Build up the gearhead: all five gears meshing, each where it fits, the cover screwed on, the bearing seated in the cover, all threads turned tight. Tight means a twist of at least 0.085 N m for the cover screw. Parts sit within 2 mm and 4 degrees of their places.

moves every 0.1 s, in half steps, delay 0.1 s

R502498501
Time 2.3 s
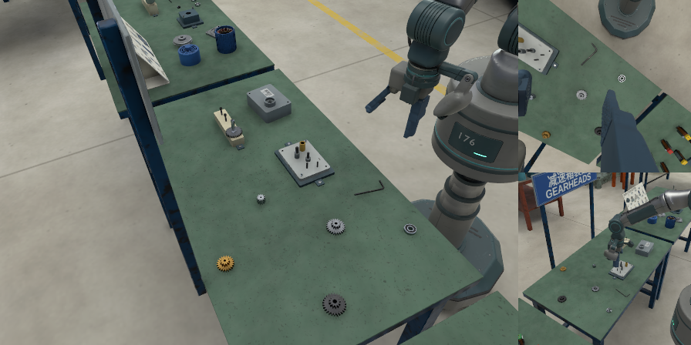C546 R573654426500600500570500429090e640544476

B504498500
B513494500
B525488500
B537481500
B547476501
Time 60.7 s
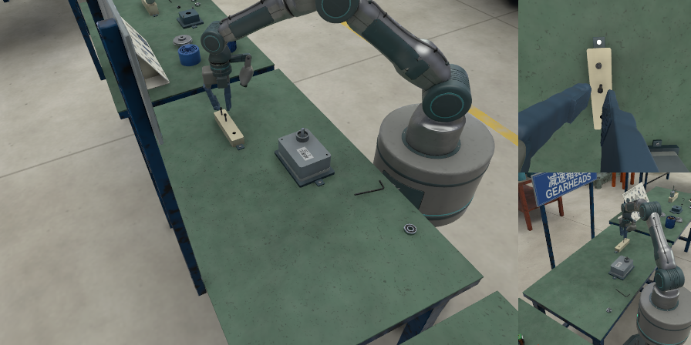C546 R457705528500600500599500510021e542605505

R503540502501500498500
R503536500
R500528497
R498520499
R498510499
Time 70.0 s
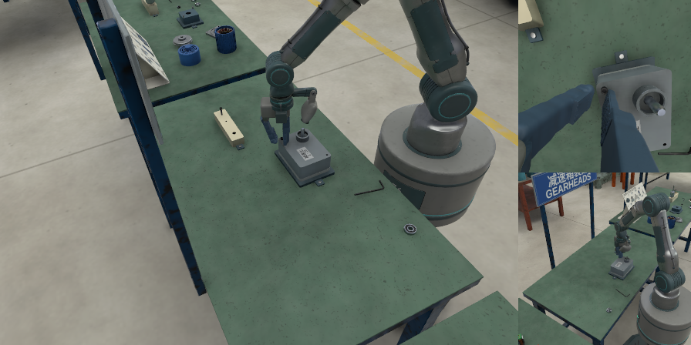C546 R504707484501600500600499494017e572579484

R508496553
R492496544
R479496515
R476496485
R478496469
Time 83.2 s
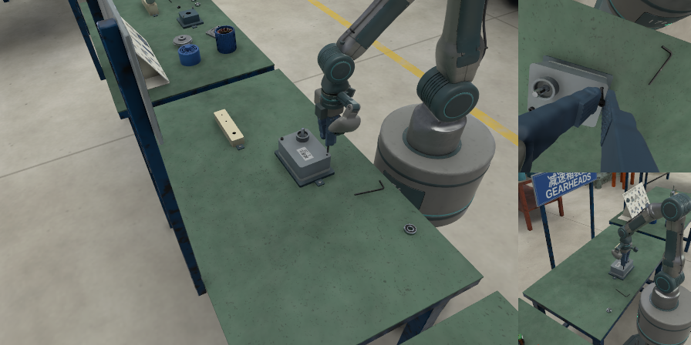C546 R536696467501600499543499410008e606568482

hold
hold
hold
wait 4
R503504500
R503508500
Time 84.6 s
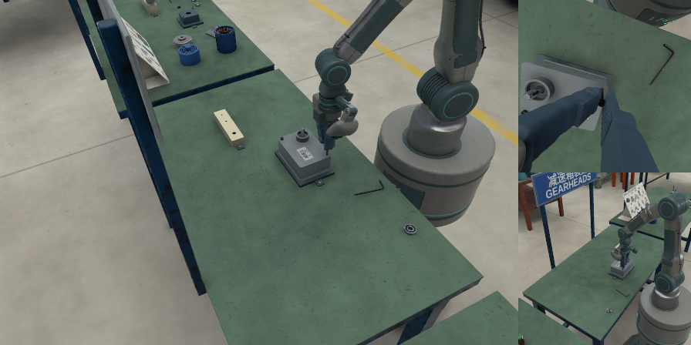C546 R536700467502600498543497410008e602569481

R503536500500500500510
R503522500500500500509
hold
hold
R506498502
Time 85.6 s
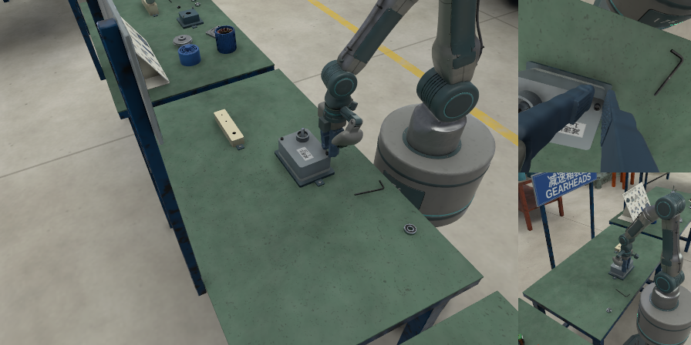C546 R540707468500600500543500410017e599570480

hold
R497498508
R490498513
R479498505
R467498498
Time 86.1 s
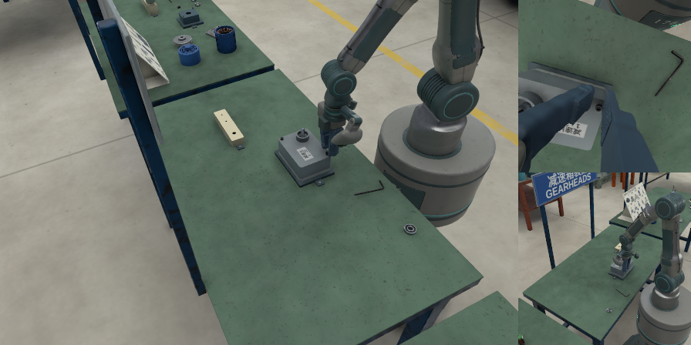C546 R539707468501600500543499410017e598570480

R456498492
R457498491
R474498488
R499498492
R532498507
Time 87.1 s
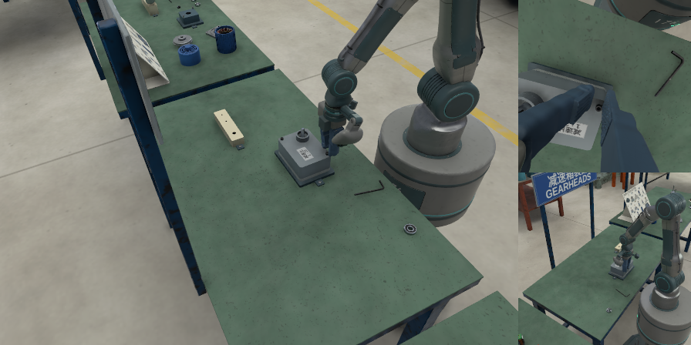C546 R539707468501600499543499410017e598570480

R454500491
R457498491
R476498489
R499498492
R531498505
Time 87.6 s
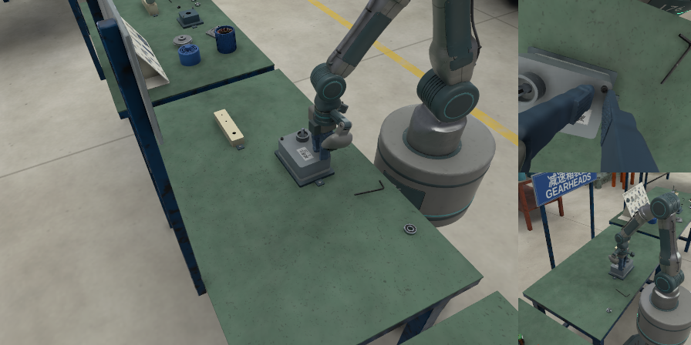C546 R533707465501600500543499410017e593571478

R552496521
R537496527
R506498522
R479500505
R464500495
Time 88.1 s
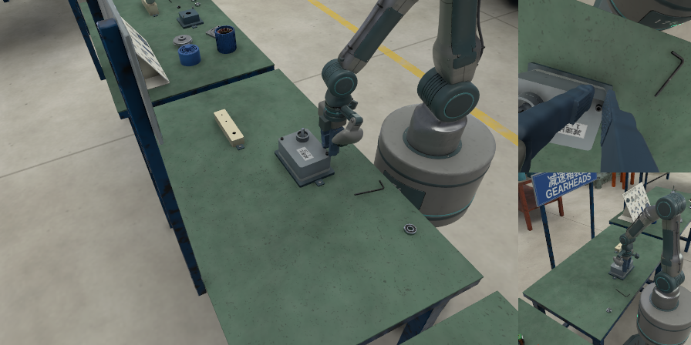C546 R539707468501600499543499410017e598570480

R454500491
R457498491
R476498489
R497498490
R531498505
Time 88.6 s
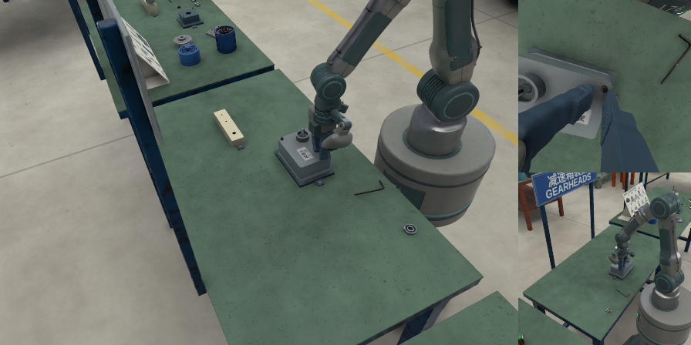C546 R532707465501600500543499410017e593571478

R552498521
R537496527
R506498522
R479498505
R464500495
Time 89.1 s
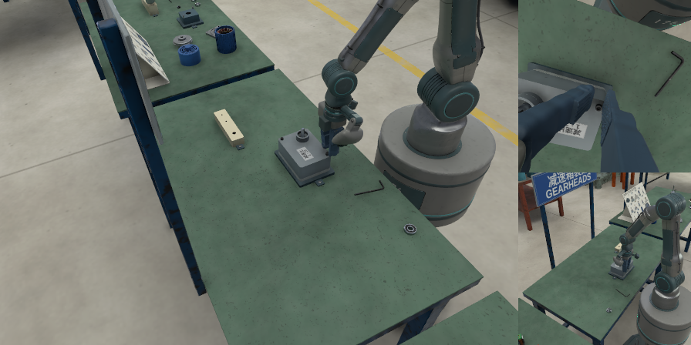C546 R540707468501600499543499410017e599570480

R454500491
R457498491
R476498489
R497498490
R531498505
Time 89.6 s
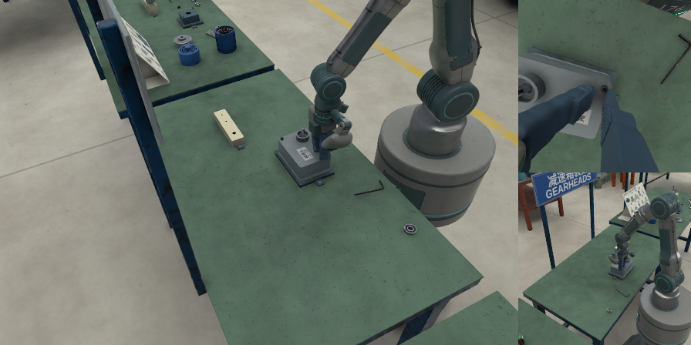C546 R532707465501600500543499410017e593571478

R552498521
R537496527
R506496522
R479498505
R464500495
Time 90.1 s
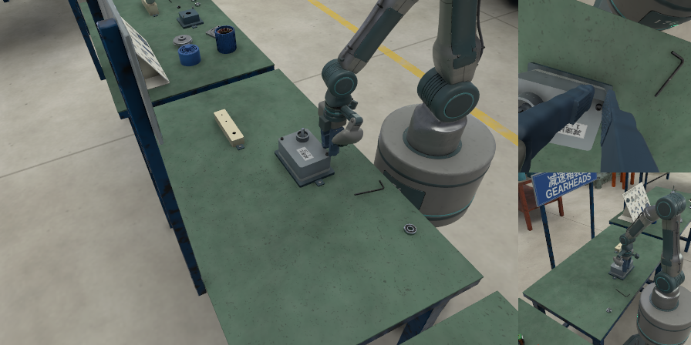C546 R539707468501600499543499410017e598570480

R453500490
R454500488
R474500488
R494500488
R506500492
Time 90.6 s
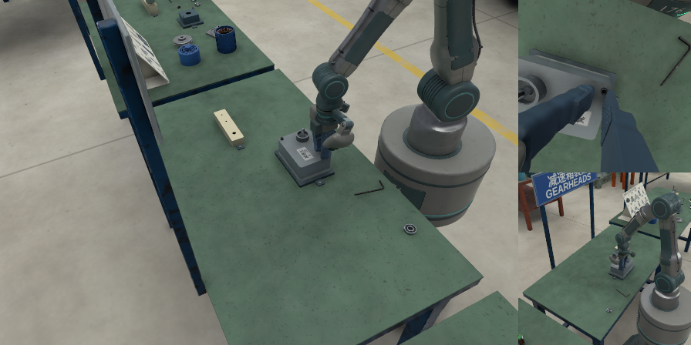C546 R533707465500600500543500410017e594571479

hold
hold
hold
R502486507
R505478514
R505484526
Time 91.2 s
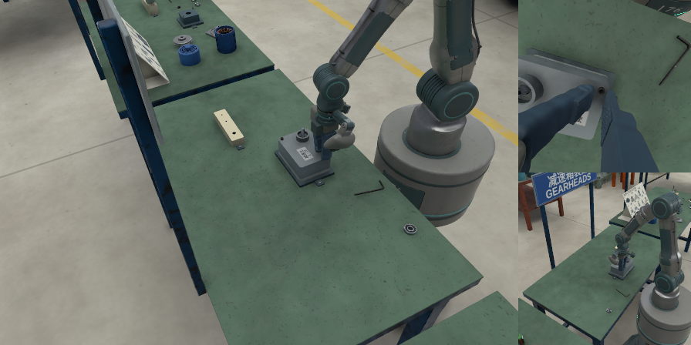C546 R534707465500600500543500410017e595571479

R506500532
R503512522
R503522510
R503526502503500502500
R502532501503504502500
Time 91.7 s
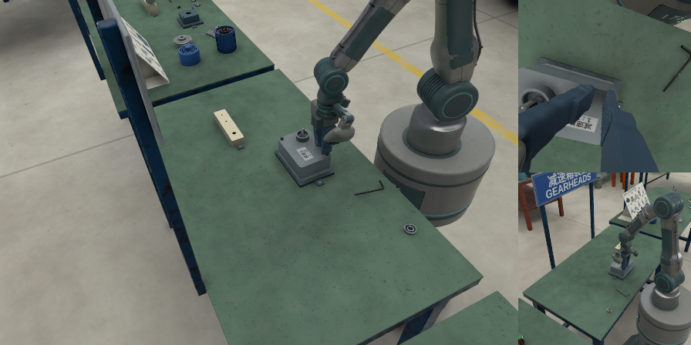C546 R535706470500600499543500410017e596570480

R504534501503518500500
R506536502502534497500
R508534503502548497500
R509534502503558500500
R509534502503564500500
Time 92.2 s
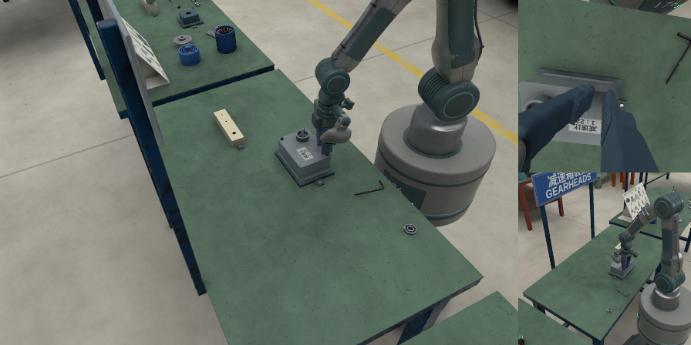C546 R535706470500600500524500403017e595570480

R509534502504568498500
R512536501502570497500
R512536501502570497500
R510536500502566497500
R510532500502558497500
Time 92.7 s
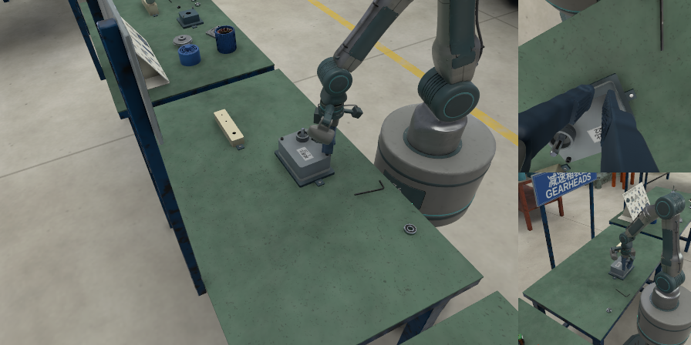C546 R536706470499600500467500406017e597570480

R510518500502536497500
R509504502501516498500
R507500500
hold
R506500502
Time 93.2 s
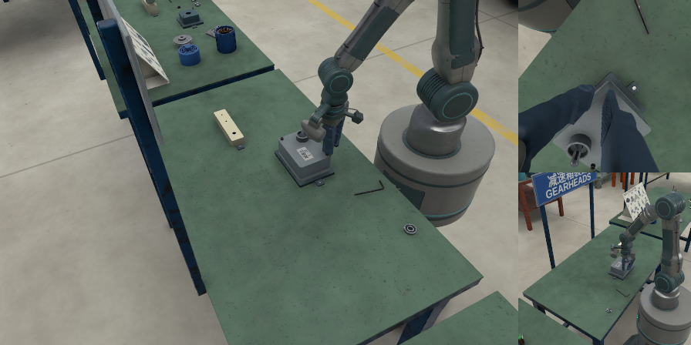C546 R537706470499600500442499418017e598570481

hold
R506498502
R506480499
R508462493500498500500
R516462465499494502500
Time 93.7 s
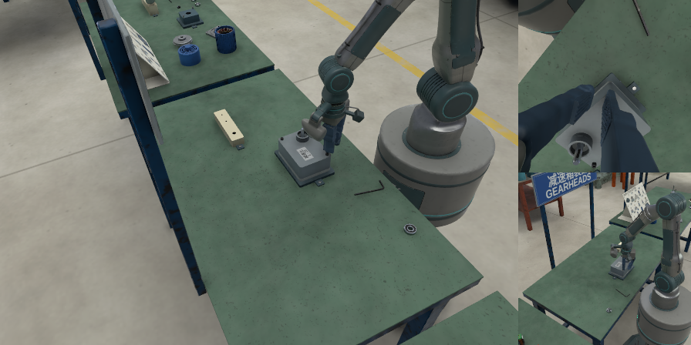C546 R538703470500600500443500418017e602569481

R529476434497492500500
R540490413497490500500
R546498407496490502503
R552504407495490504500
R554504408493488502506
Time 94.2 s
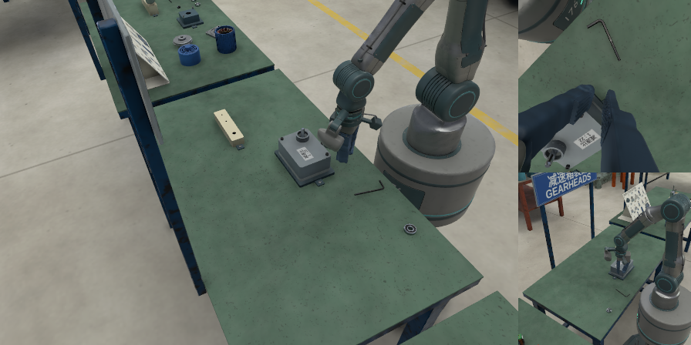C546 R546700451498600499449498414017e607568479

R557504410493488500500
R558504411493488500504
R563504415494488501500
R568504416494488501506
R570504420493488500500
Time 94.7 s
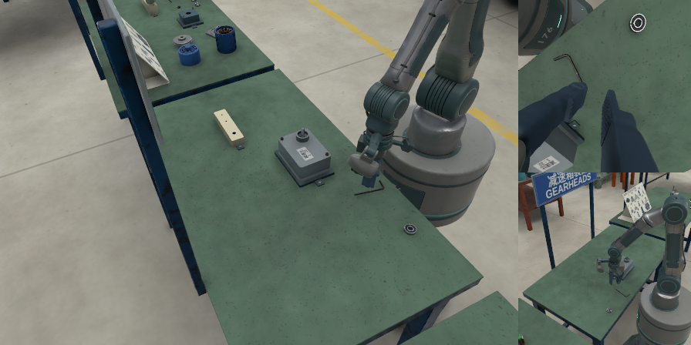C546 R560701428496600495458494409031e610568476

R571504421493490500506
R575506426493490500500
R574512430493488500504
R562530446494490498500
R546546462496494499500
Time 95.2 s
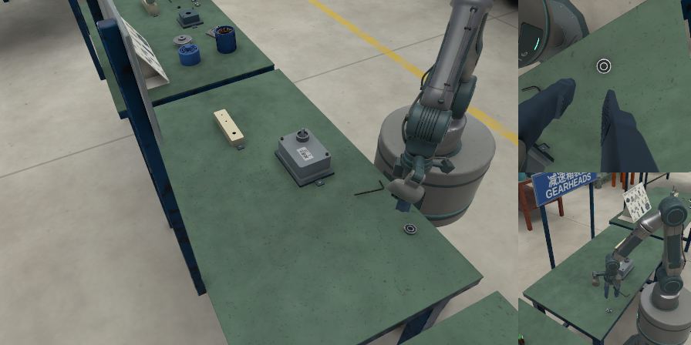C546 R579705407496599491468490406043e611569468

R525554479
R513548492
R504528501
R502508501498498499500
hold
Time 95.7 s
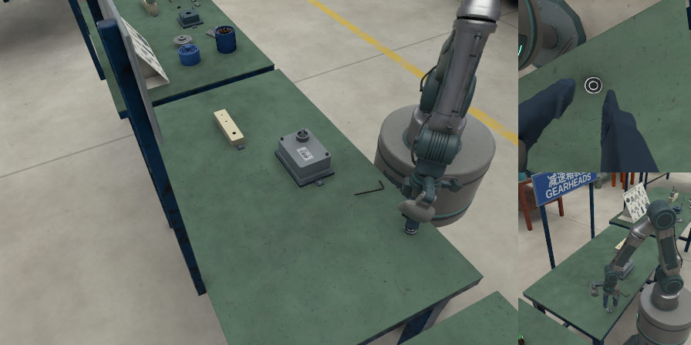C546 R582715404496599490469489406043e607571459

hold
hold
hold
R499498502
R498498503
hold
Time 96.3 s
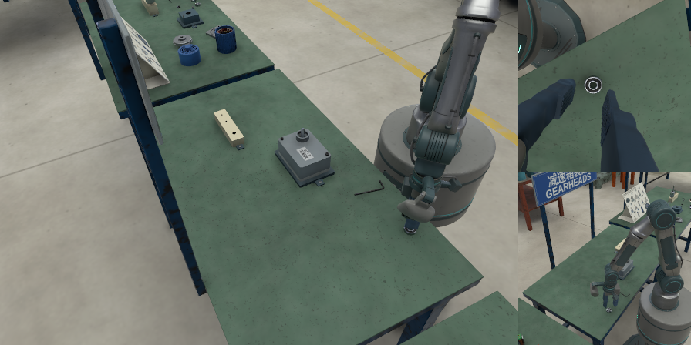C546 R582715404497599490470489405043e607571458

hold
hold
R504514501500500500497
R508528499499500502496
R507538498
R506538499
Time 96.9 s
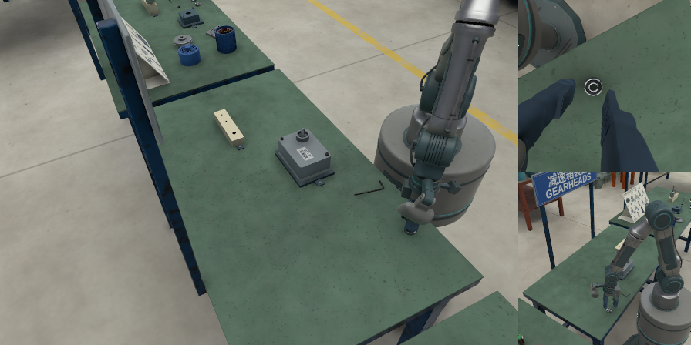C546 R583718404496599490470489405042e606572455

R505532504498500499500
R504524505
hold
R500502503
hold
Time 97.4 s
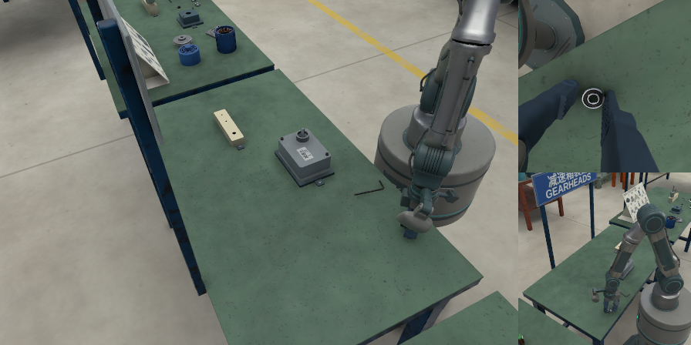C546 R584725404497599489470488405039e603575448

R500500503500500500483
hold
hold
hold
hold
hold
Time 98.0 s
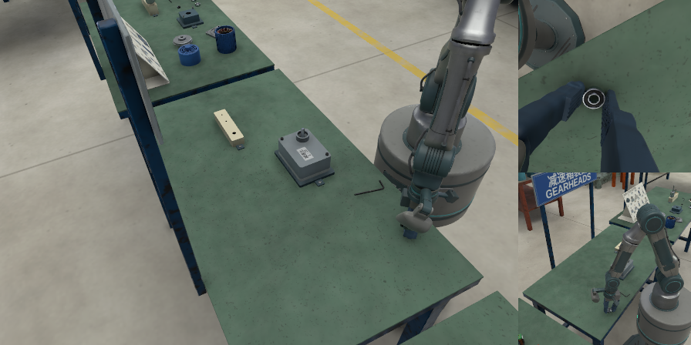C546 R584725404497599489470489405030e603575448

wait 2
R500476500
R500452500
R500426503
R500414503
R495408506
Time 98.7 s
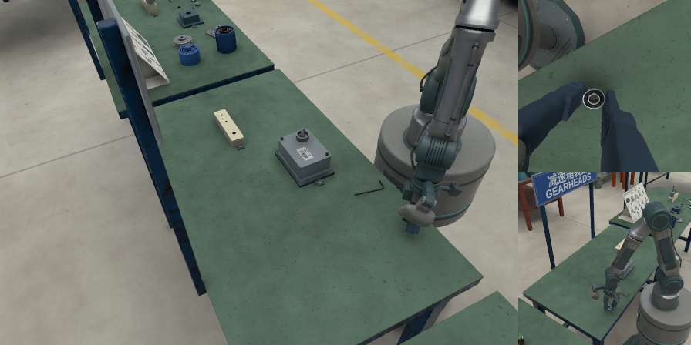C546 R584717404496599489470488405030e607572457

R486414512
R465430531
R443448550
R428470564
R422488569
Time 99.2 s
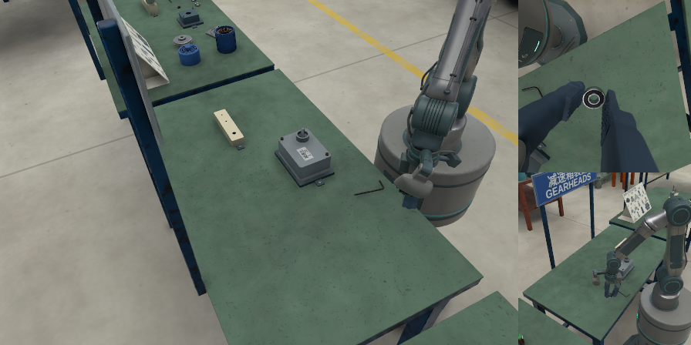C546 R577697410497599488470488405030e614568476

R420498575
R423498577502498501500
R425496581
R426496582
R426496582
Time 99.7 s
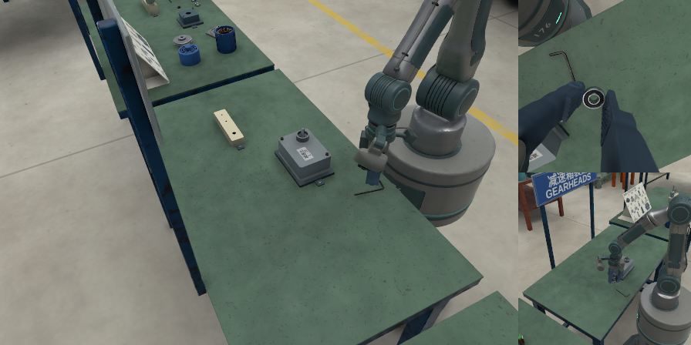C546 R556695431498599488471488405030e613568480

R429496582
R431498586503500502500
R434498588503498502500
R434498588
R437498588
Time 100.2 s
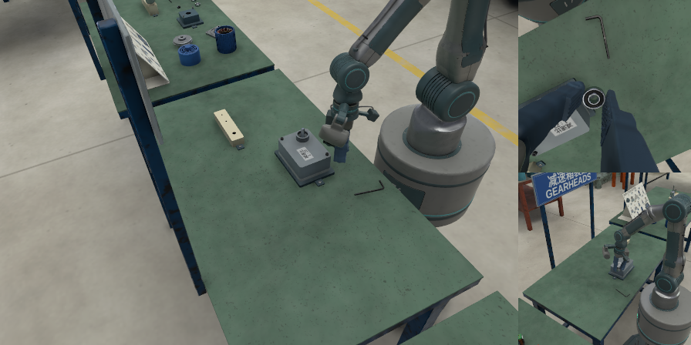C546 R540695451498599487471487405030e609568481

R438498591
R439496592
R444496593
R448500586502498501500
R462506569
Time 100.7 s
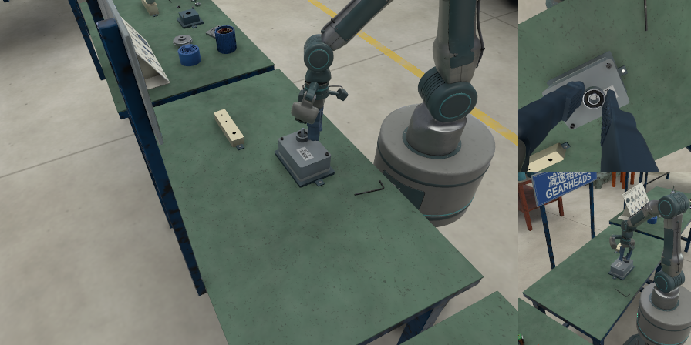C546 R523694476497599488472487405030e597570485

R474512545
R489510522
hold
R503500502502500501500
hold
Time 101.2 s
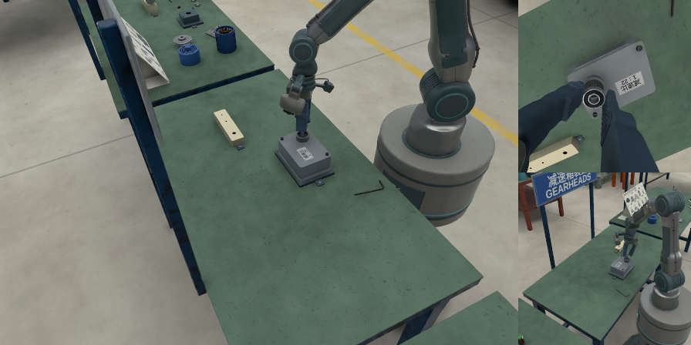C546 R518696484497599488473488405030e592571486

hold
R503504500
R503508500502500501500
R503510500
R503510500
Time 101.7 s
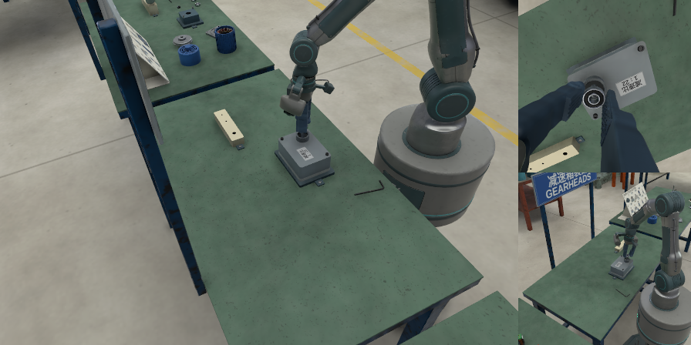C546 R518697484497599489473488404030e592571486

R503514500500500500500
R503518500
R503520500
R502518501
R503510500
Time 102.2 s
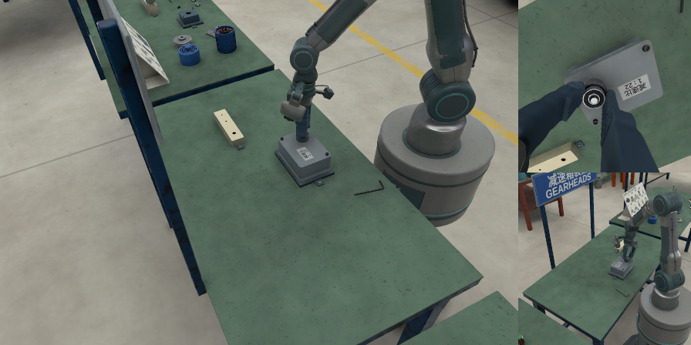C546 R518702484497599489473489404030e587572486

hold
hold
R503500500500500500510
R503500500500500500508
hold
hold
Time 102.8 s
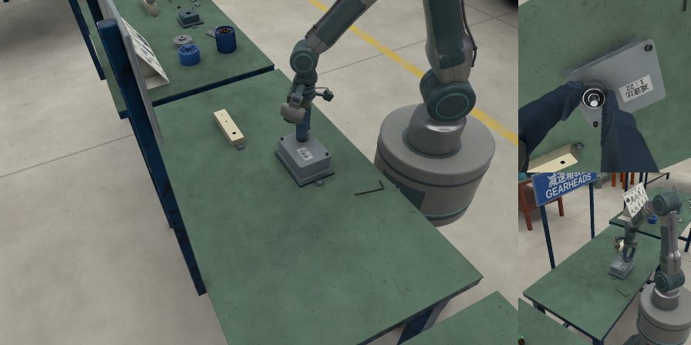C546 R518703484497599489473489404038e587573486

hold
hold
R503498500
R502494497
R502486497503500500500
R504478505508500499500
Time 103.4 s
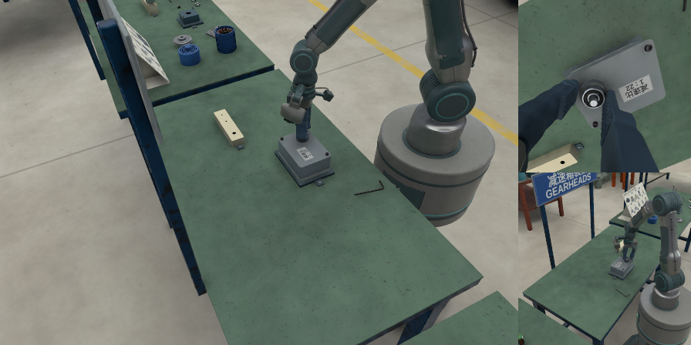C546 R518703484497599489473489404038e588572486

R504486511511500498500
R504504511510500497500
R504518505507500498500
R503520502
hold
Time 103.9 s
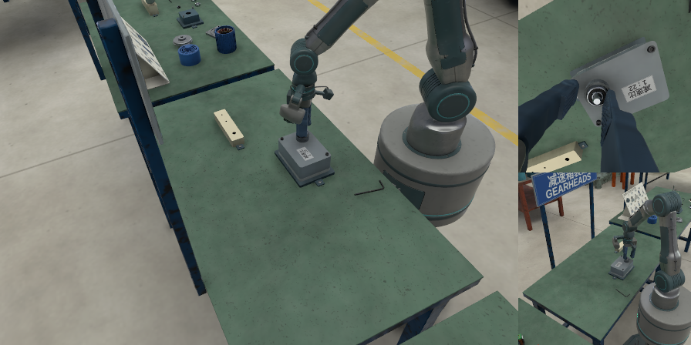C546 R518701485499600496473496404038e588572485

R503510502
R503504502
hold
hold
R505488504
